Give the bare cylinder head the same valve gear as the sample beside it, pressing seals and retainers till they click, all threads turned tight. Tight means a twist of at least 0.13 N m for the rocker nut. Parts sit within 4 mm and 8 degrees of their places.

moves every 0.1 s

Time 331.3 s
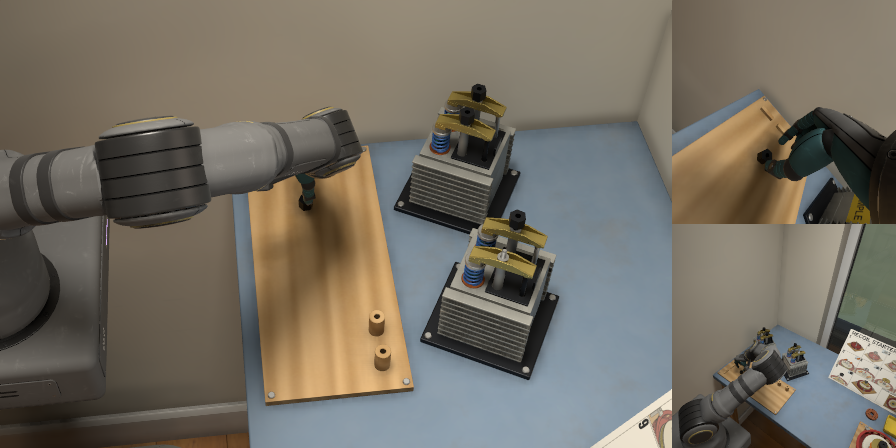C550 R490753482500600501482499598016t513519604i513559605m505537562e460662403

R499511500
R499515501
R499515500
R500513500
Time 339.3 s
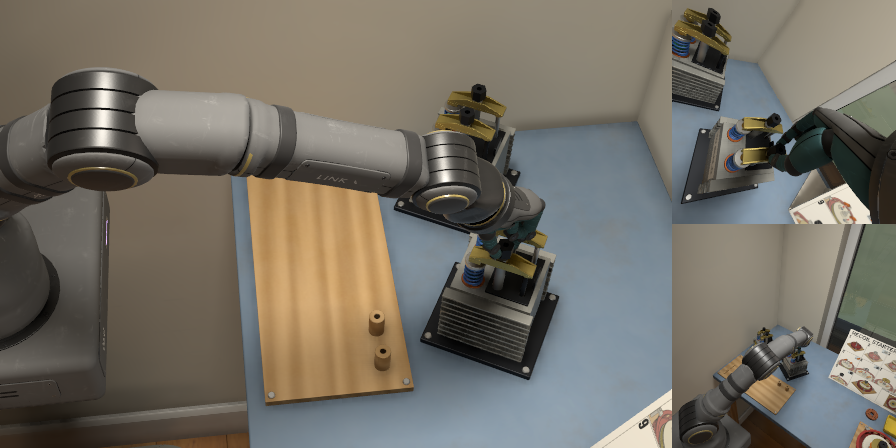C550 R546723431500600500592500540005t513528604i514552605m505538552e451648406

R499501500499548500500
R499500500500548500500
R500500500500548500500
R500500500499548500500
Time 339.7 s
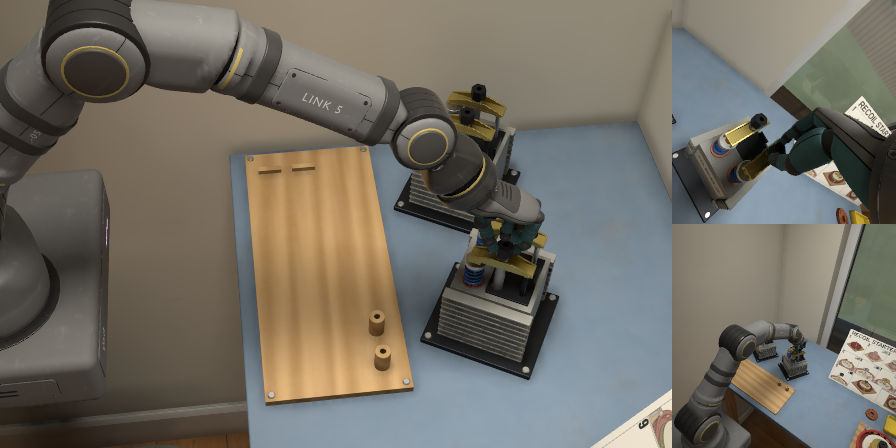C550 R546723431500600502598500482005t513528604i514553605m505538552e448643427

R500500500498548500500
R500500500498548500500
R500500500499548501500
R500500500499547501500
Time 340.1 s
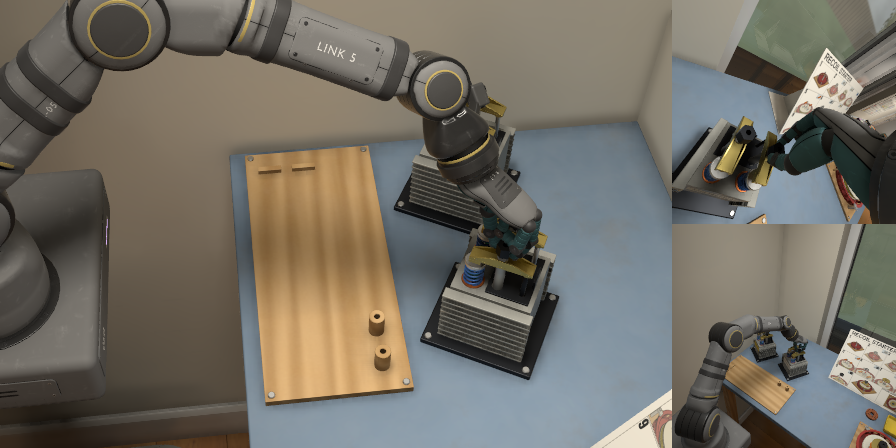C550 R546723431500600501572500430005t514528604i514553605m505538552e451650442

R500500500499544500500
R499500500499531500500
hold
hold
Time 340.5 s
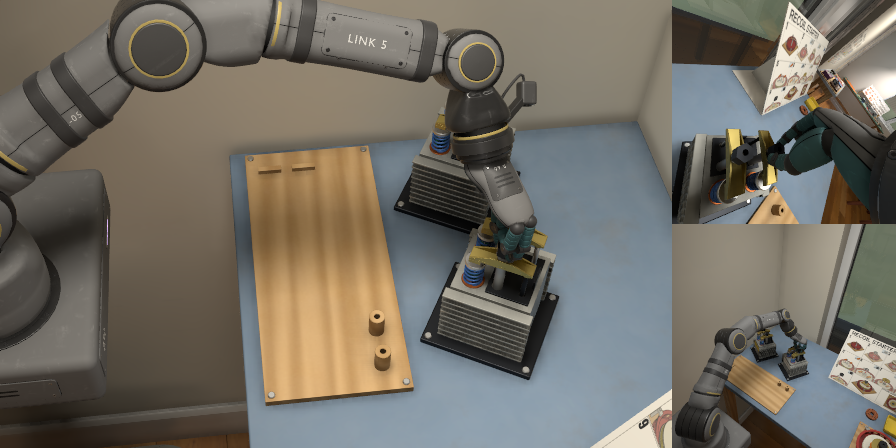C550 R546723432500600500537500407005t514528604i514552605m505538552e457661446

hold
Rt500507498i500492498
Rt500502499i500497499
Rt500499500i500501500
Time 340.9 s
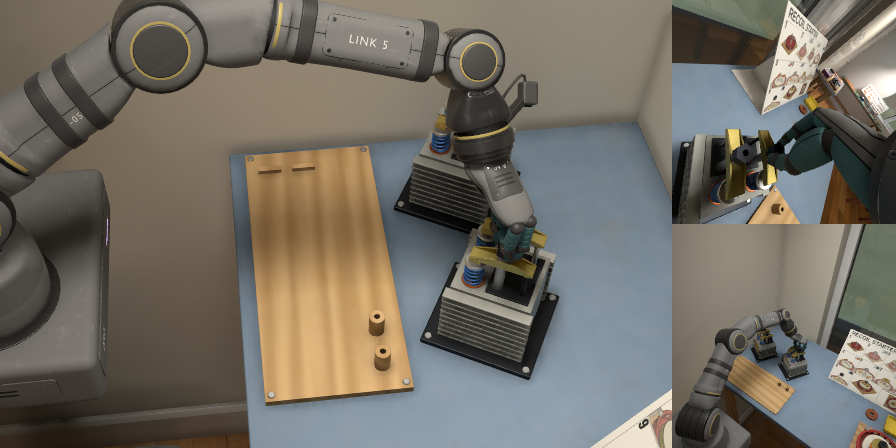C550 R546723432500600500537500407006t514527604i513553605m505538552e457661446

Rt500499500i501501500
R500500500t500498500i501502500
Rt500498500i500502500
Rt500494500i500505500m500500502
Rt499495500i499504500m500499505
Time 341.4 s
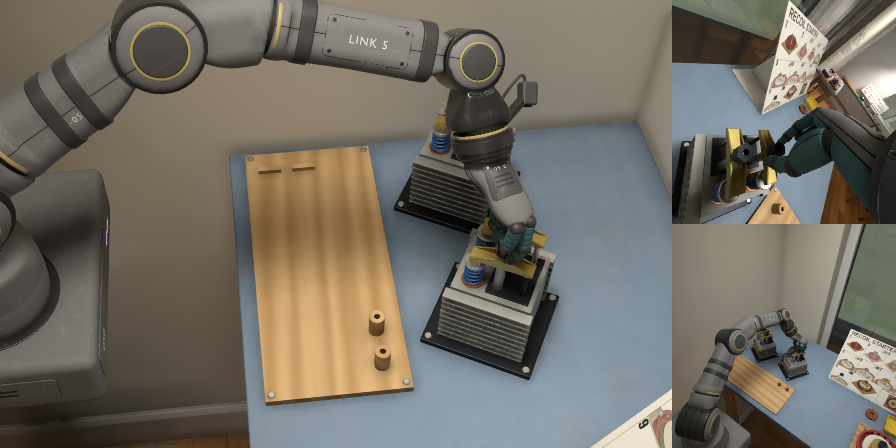C550 R546723432500600500537500407011t514524604i514556605m505538552e457661446

Ri499502500
Rm500500505
Rt499499500m500500505
hold
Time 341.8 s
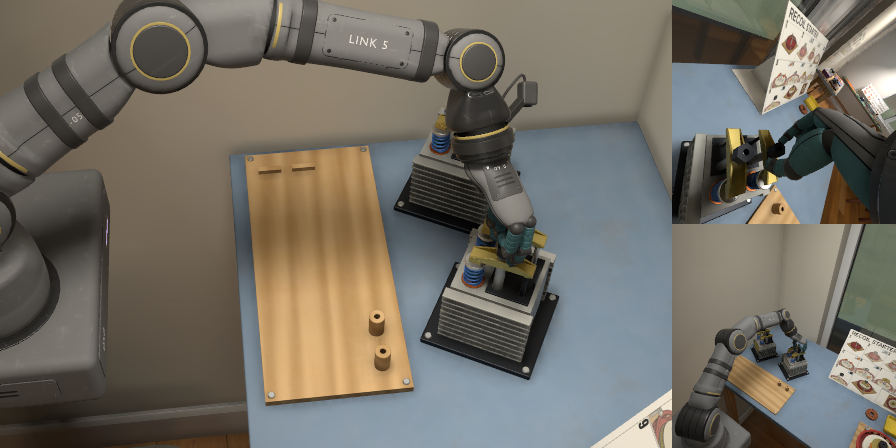C550 R546723432500600500537500407015t513520604i513559605m505537559e457661446

Rm500499503
Rm500500502
hold
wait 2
R498500499 B502500500
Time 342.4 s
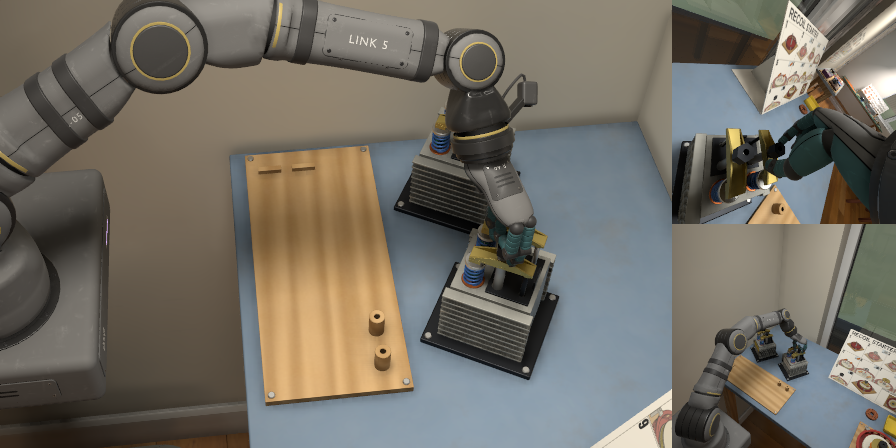C550 R546723432500600500537500407015t513520604i513559605m505537562e457661446

R496500499 B504499500
R494500500 B505499500
R493499500 B507499500
R490499500 B509498500
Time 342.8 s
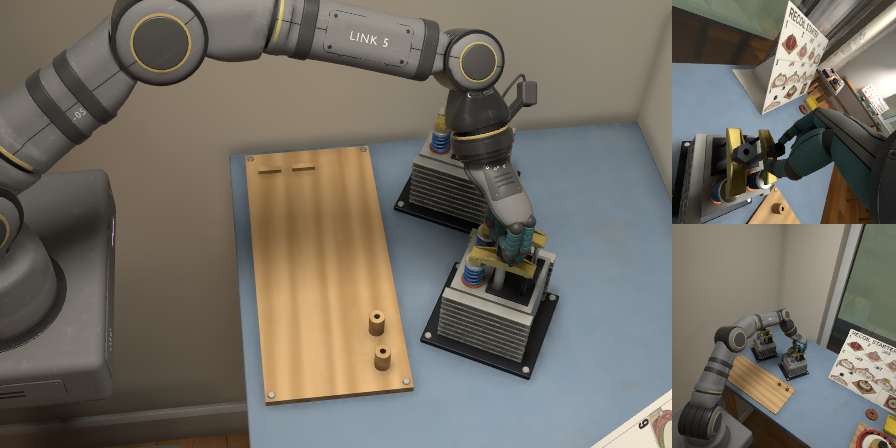C550 R546723432500600500537500407015t513520604i513559605m505537562e457659447

R489499500 B510498500
R487500499 B511498500
R485499500 B513498500
R483500501 B515497500
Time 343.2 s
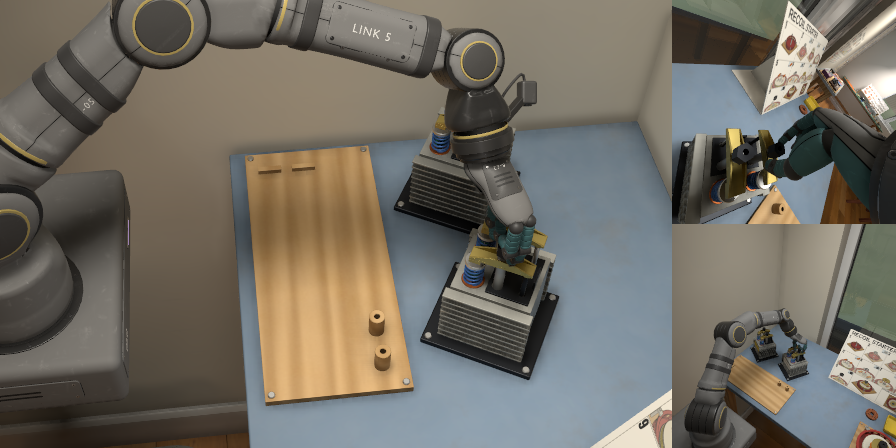C550 R546722432500600500537500407015t513520604i513559605m505537562e458655447

R483500501 B516496500
R482500500 B516496500
R481500500 B516497500
R480500501 B517497500
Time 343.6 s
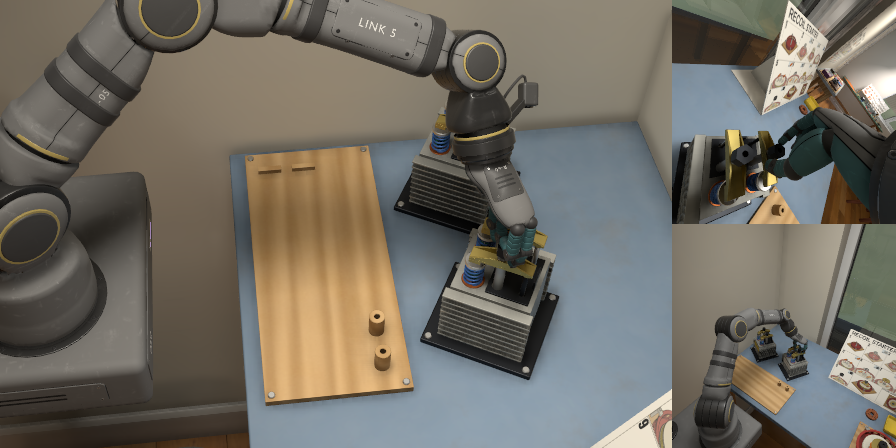C550 R546723432500600500537500407015t513520604i513559605m505537562e460650448

R480500502 B517497500
R481500500 B517496500
R481499500 B517497500
R481499501 B517497500
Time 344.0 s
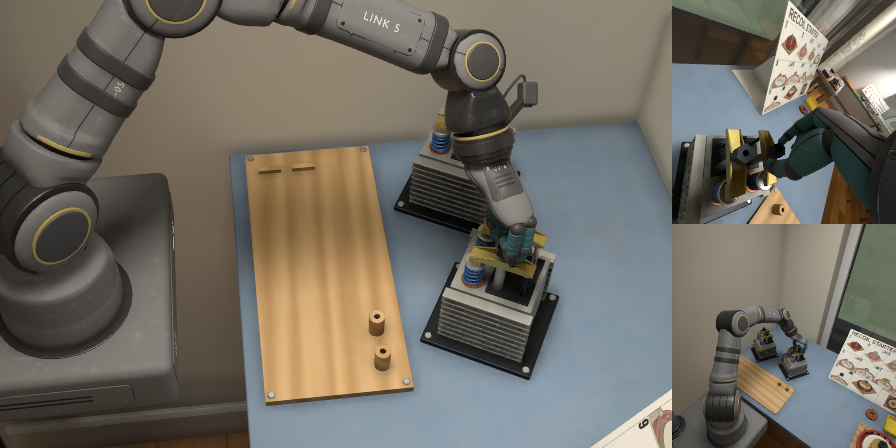C550 R546723432501600500537500407015t513520604i513559605m505537562e461645448

R482500501 B516497500
R483500501e489490495 B515497500
R484500500 B513497500
R486499500 B512497500
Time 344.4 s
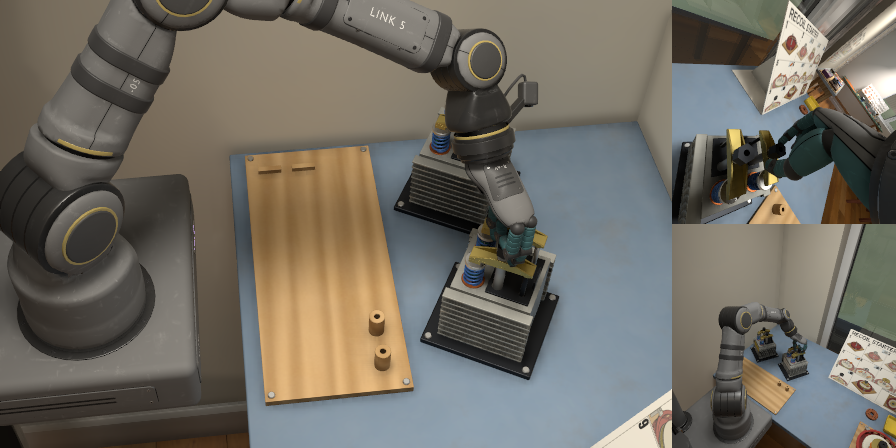C550 R546723432500600500537500407015t513520604i513559605m505537562e463642446

R486499500 B511498500
R488499500 B510498500
R491500501 B508498500
R493500500 B506499500
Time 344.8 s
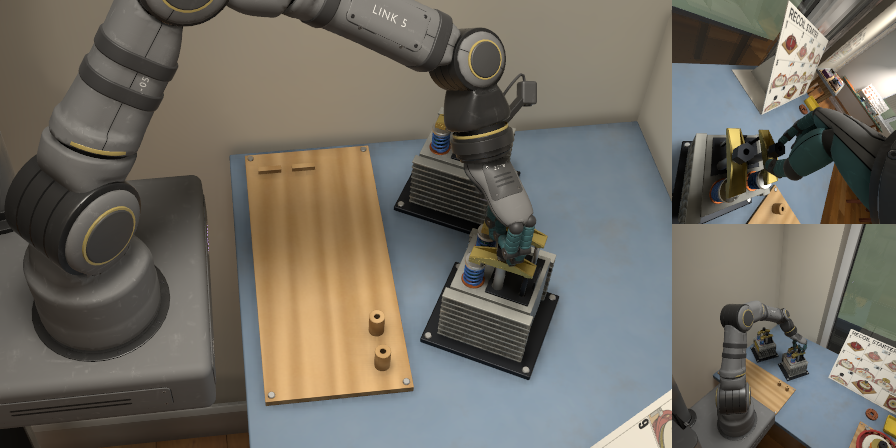C550 R546723432500600500537500407015t513520604i513559605m505537562e464639445

R495500499 B505499500
R496499500
hold
hold
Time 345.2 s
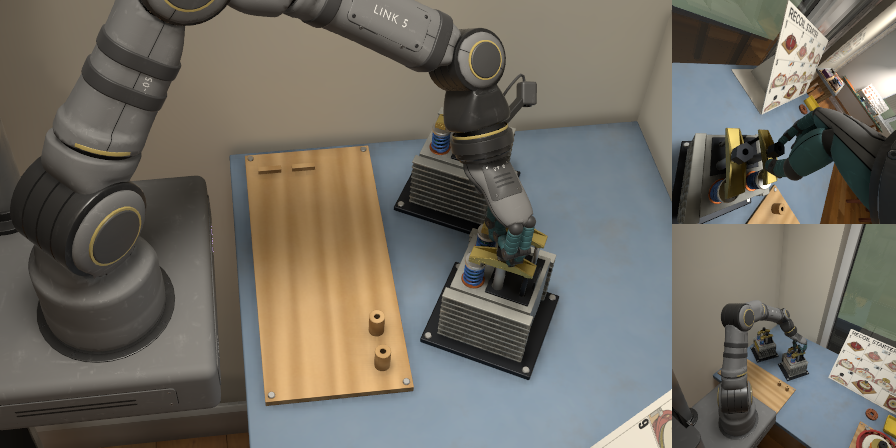C550 R546723432500600500537500407015t513520604i513559605m505537562e465639444

hold
hold
R501500499502477501500t500501500i500499500
R502499498503453503500t500504499i500497499
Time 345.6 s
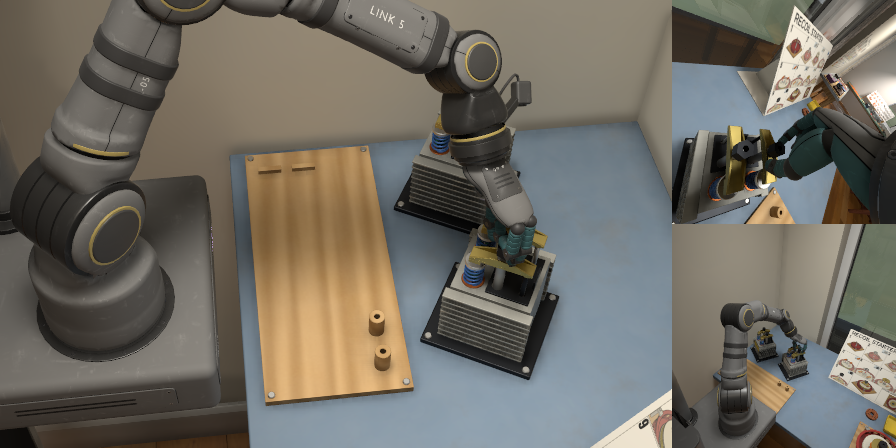C550 R546723432499600501550501413015t513520604i513558605m505537562e464638444

R501499498505437504500t500501500i500499500
R501499499504435504500t500504499i500497499
R502499500503440504500t501507499i501493499m500500498
R503498500502446504500t500499500i499500500m500500501
